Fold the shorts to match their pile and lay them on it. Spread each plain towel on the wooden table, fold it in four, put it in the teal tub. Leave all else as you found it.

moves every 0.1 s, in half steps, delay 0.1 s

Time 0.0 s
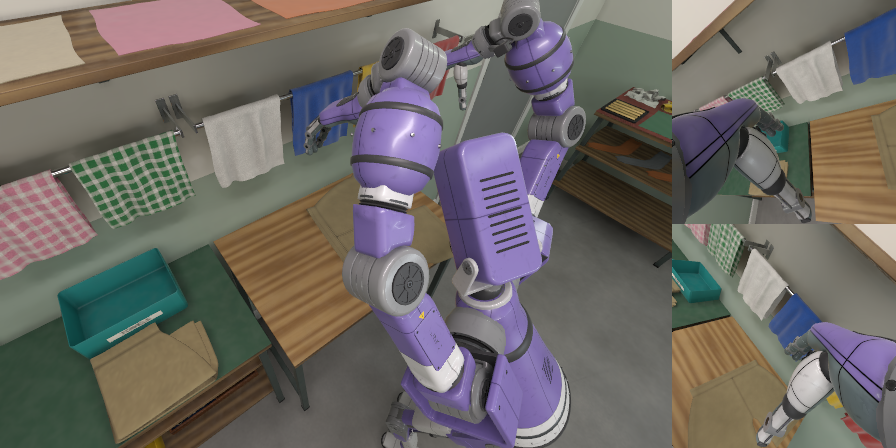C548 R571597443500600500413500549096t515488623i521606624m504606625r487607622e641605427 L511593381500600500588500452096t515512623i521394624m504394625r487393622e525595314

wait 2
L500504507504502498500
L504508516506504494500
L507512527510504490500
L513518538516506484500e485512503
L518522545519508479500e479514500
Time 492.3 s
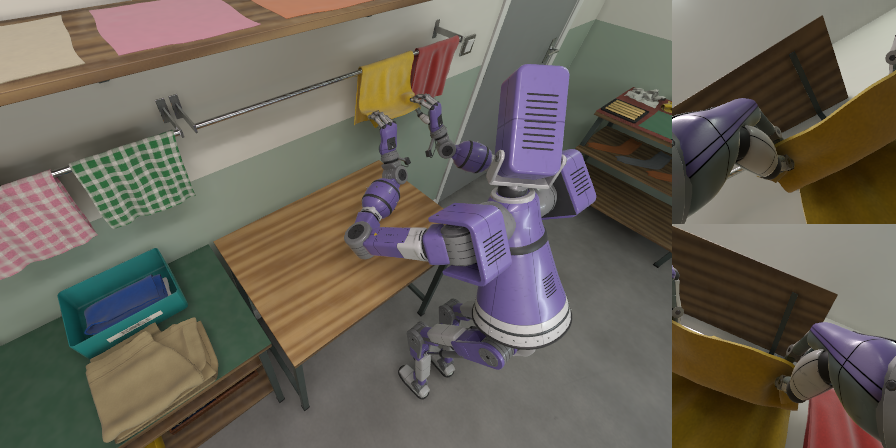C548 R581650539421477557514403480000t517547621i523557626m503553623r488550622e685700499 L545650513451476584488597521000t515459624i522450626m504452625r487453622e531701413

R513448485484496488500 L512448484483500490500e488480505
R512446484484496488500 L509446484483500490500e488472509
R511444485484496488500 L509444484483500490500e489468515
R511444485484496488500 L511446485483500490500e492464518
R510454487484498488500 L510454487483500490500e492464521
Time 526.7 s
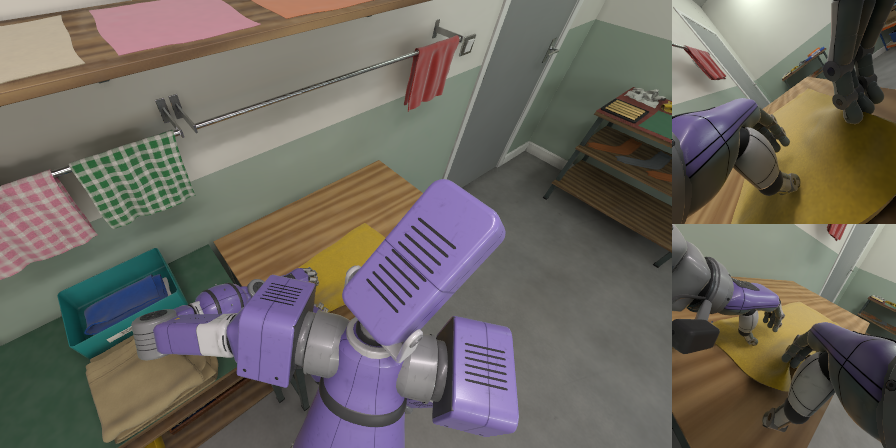C548 R488746365484595525545485588072t515504624i521590625m504591625r487591622e551734312 L487753400536590526428544447040t515481624i521426625m504426625r487425622e405686329

L500502500
Lt501500500
Rm502499500
hold
L500504500
Ri498499499m501499499
L497504505
L497504510t500501501
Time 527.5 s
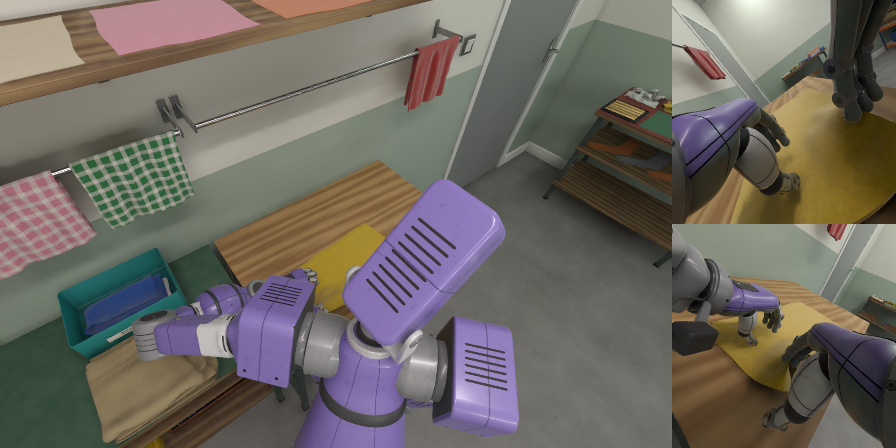C548 R488746365484595525545485588072t515504624i521590626m504590625r487591622e551734312 L487753400535590526428544447039t515480624i521426625m504426625r487425622e405686329

L496502511
L495502513
L495504513t498503500
L493504512t498504500
L493504512t497505500
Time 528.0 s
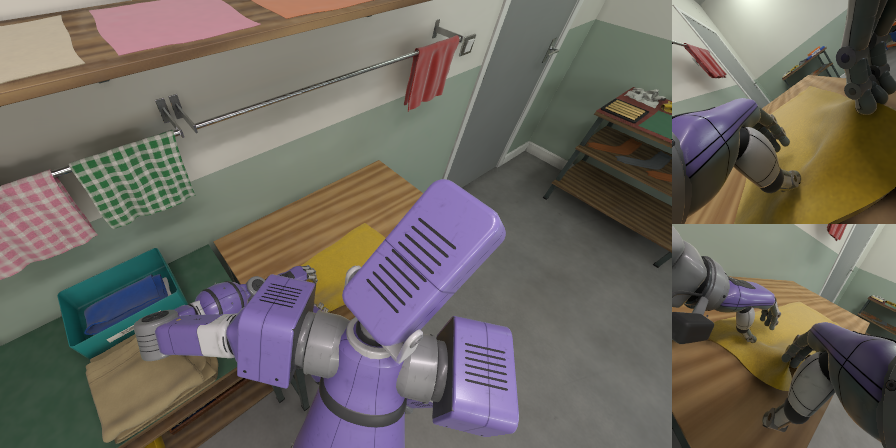C548 R488746365484595525545485588072t515504624i521590625m504590625r487591622e551734312 L485753402535590526428544446037t517478624i521426625m504426625r487425622e406687330

Rm501499500 L495504513
L493504512t496506500
L493504512t495506501
L493504512t494506501
Rm502499500 L492504514t493506501
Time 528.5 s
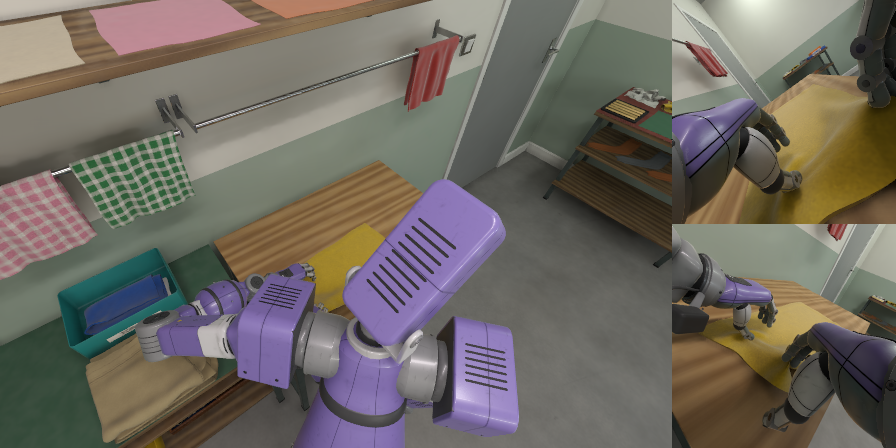C548 R488746365484595525545485588072t515504624i521591625m504591625r487591622e551734312 L484753405536590526428544446038t518479624i521426625m504426625r487425622e406689330

L493506517t492507500
Ri501500500m499500500 L495504513
Lt496507500
hold
Lt498507500
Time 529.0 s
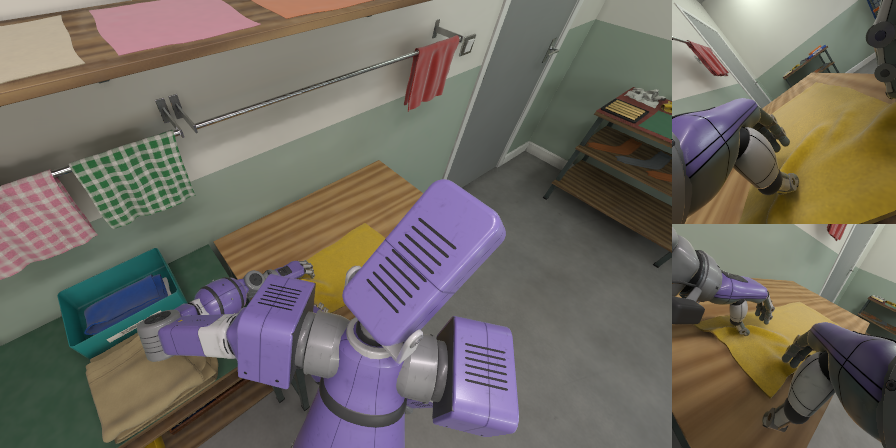C548 R488746365484595525545485588071t515504624i521590625m504590625r487591622e551734312 L483753407535590526428544446039t513480624i521426625m504426625r487425622e407690330

hold
L497504501
L498504496t499507501
L495504493
L496504491t500507501
L496504491t501507501
L496504491t502507501
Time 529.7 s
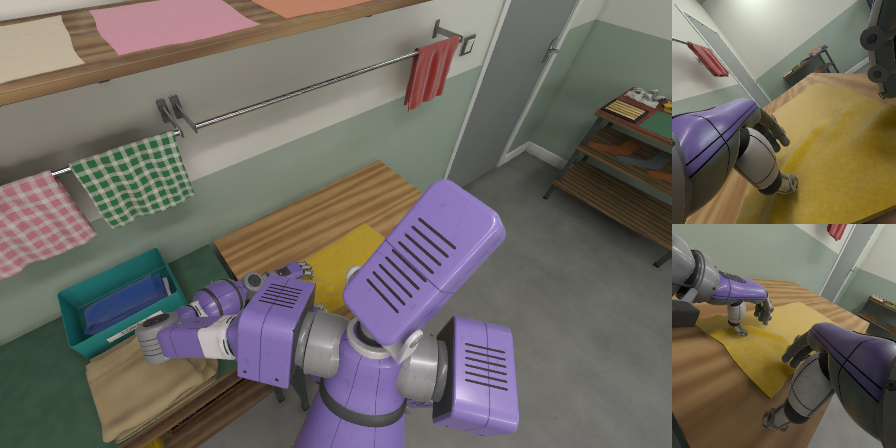C548 R488746365484595525545485588071t515504624i521590625m504590625r487591622e551734312 L482753406535590527428544447040t512480624i521426625m504426625r487425622e406690329

L495504488t503507501
L495504488
L496504491t503507500
L499504495t503507500
Lt503507500
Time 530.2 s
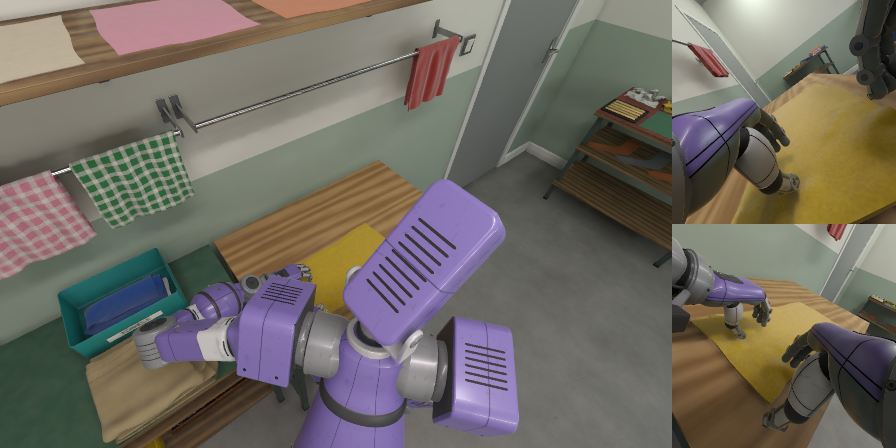C548 R488746365484595525545485588071t515504624i521590625m504590625r487591622e551734312 L481753404535590527428544447040t514481624i521426625m504426625r487425622e406689326

hold
Lt503506501
R499498502t500501500i500499500m500499500r500499500 L499502497
R501494505500498500500t500502500i500498500r500498500 L499494497
R501488510503496499500t500504500i500495500m500496500r500496500 L499486497
R503482515503496499500t500507500m500498500r500495500 L498474499t501504500
R503476518503496499500t500501500i500498500r500499500 L497468501t499498500
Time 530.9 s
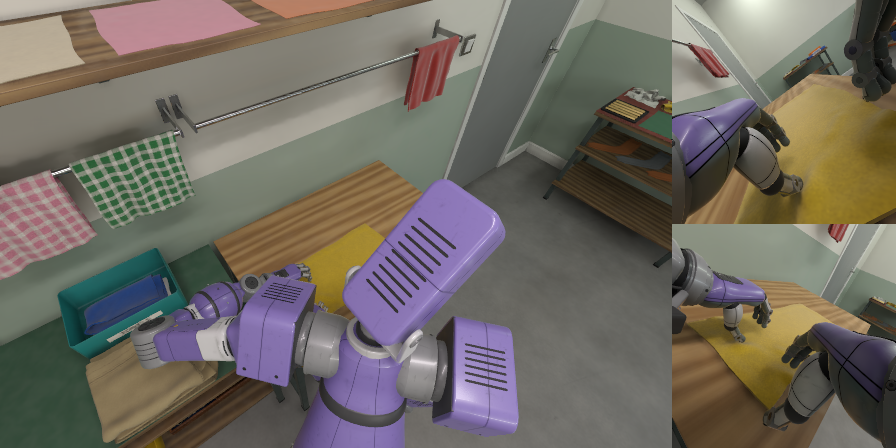C548 R488745366484595526544484588067t515505624i521588625m504588625r487589622e551734313 L480751403535590526428544447045t517486625i521426625m504426625r487425622e405688326

R503474523504494498500t500504500i500497500m500495500r500496500e500494528 L495464501499500502500t498495499
R502474529504494498500t501509500i500494500m500497500r500494500 L491464504i500502500m500501500r500503500
R502474533504494498500t500501500i501499500m500499500r500499500 L487466511497500501500i500499500m500499500r500499500
R501474535504494498500t500503500i501496500m500496500r500497500 L479466516497500501500m500499500r500499500
R502476536504494498500t500502500i500496500m500495500r500496500e504486544 L476468518499500502500
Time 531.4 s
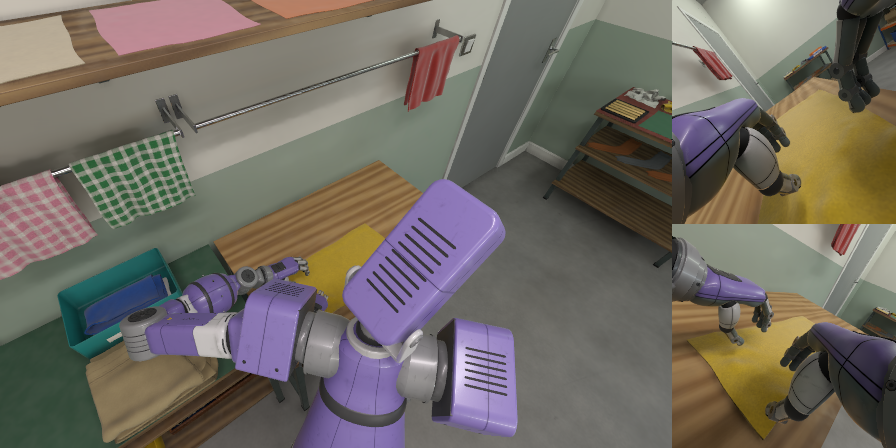C548 R489738373484595528539480590054t515514624i521581625m504584625r487582622e551732319 L478742405535590526428543446041t515482624i521427625m504426625r487426622e403678327

R502476536504496498500t500504500i500495500m500495500r500495500e510482559 L475470520499500502500
R503478534504496498500t500503500i500497500m500495500r500496500e511480557 L476472521
R502482529504496498500t500511499i500494500m500497500r500497500e511482548 L480476518499500502500
R501486522t500499500i500500501m500499500r500499500e508484537 L486482513
R501490514501498498500t500504500i500497500m500498500r500499500e506488526 L491486508499500502500
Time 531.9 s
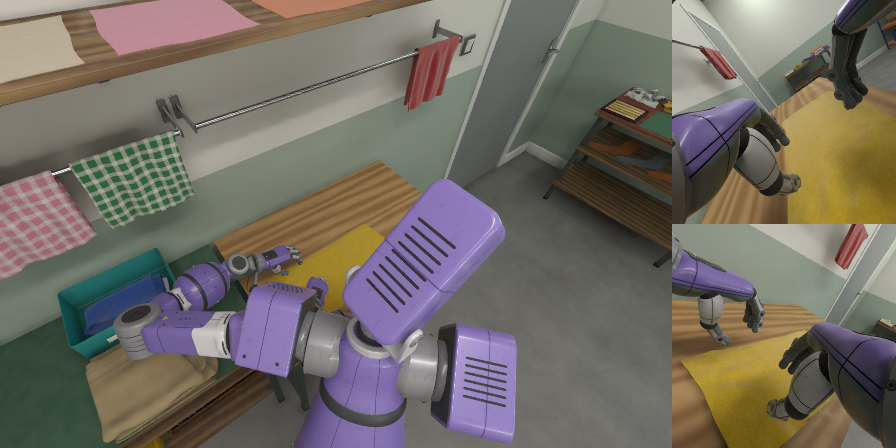C548 R489732382485594530535476591042t515519624i521575625m504577625r487577622e553728332 L472734410533591524427541445042t515482624i521425625m504425625r487425622e402675327

Rt500497500i500501500m500499500
Rt500499500
R500500500
hold
L500500500 B500499501
B501497504
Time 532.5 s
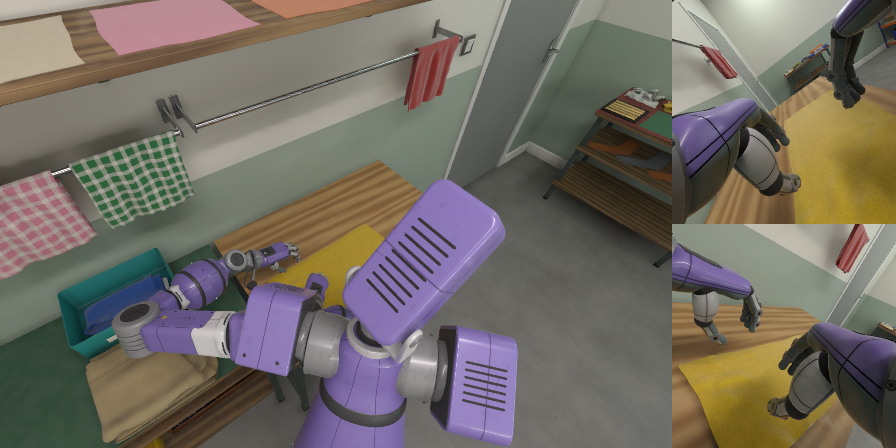C548 R489730384486594531534476591042t515519624i521575625m504576625r487576622e554726336 L471732411533591524427541445042t515482624i521425625m504425625r487425622e402674327

B503494509
B505490515
B506486521
B507482527
B509480532
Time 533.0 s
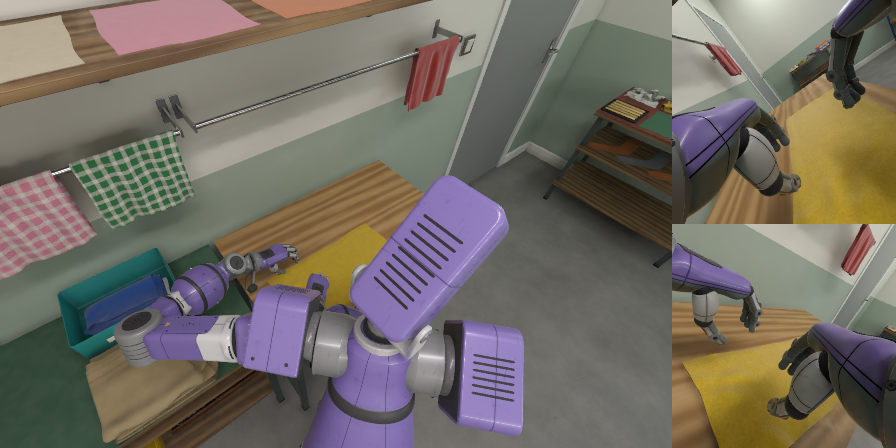C548 R490730383484594530529476593042t515519624i521575625m504576625r487576622e557726338 L470732409531591526430541441042t515482624i521425625m504425625r487425622e405674323

B511477536
B512473541
B513470545
B514469549
B515467551
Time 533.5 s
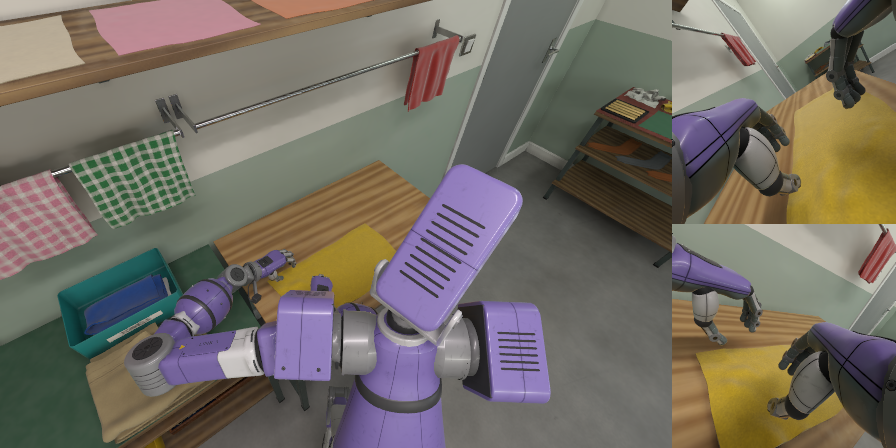C548 R492730381480594527514475596042t515519624i521575625m504576625r487576622e564726346 L468732403527591530440541431042t515482624i521425625m504425625r487425622e416674309

B516466553
B517464556
B518463558
B517463558
B517463558
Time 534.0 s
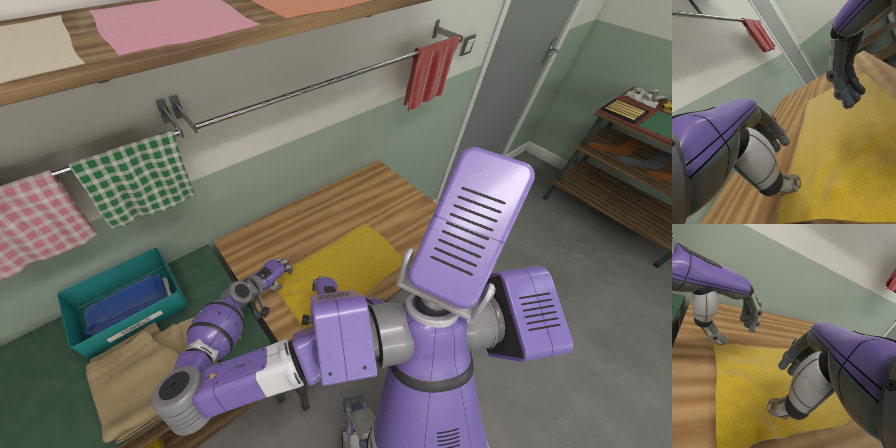C548 R495730379474594522494475597042t515519624i521575625m504576625r487576622e573726359 L467732395520591535456541420042t515482624i521425625m504425625r487425622e436674292

B517463558
B517463557
B517464556
B516466552
B515469549
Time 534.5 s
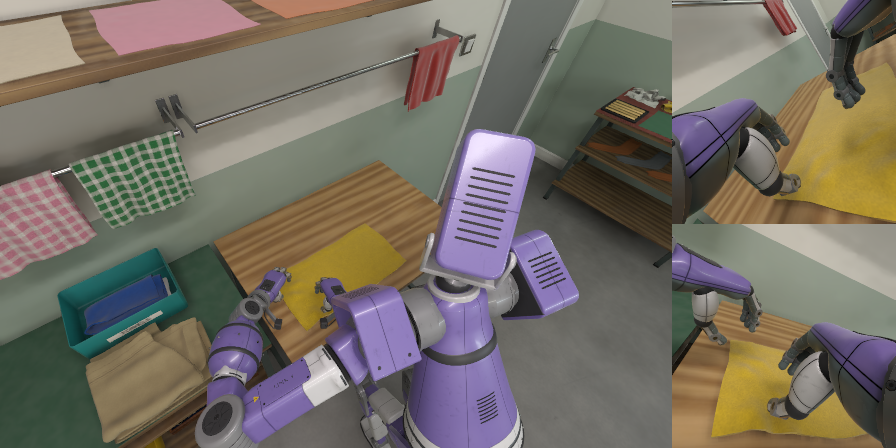C548 R499730377470594516473475593042t515519624i521575625m504576625r487576622e579726375 L468732387512591539474541413042t515482624i521425625m504425625r487425622e460674279

B513471546
B512473542
B511475538
B509478533
B508482528
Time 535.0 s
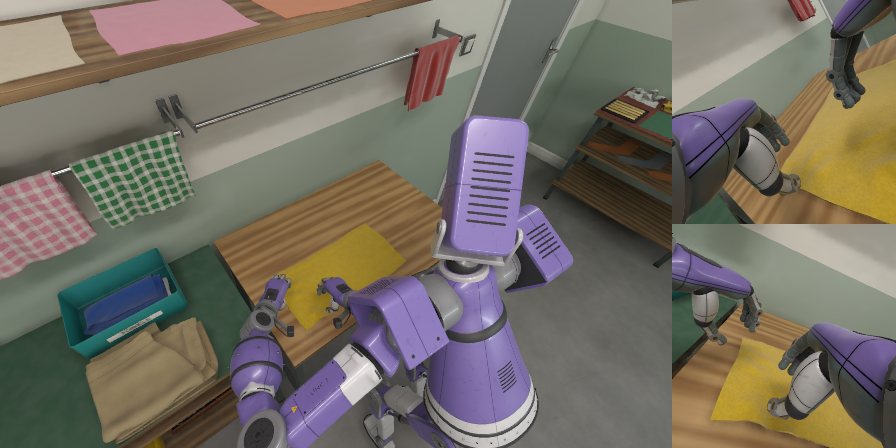C548 R502730376468594511458476588042t515519624i521575625m504576625r487576622e581726387 L470732381506591540488541409042t515482624i521425625m504425625r487425622e480674274

B506486522
B504490516
B503493510
B501497505
hold
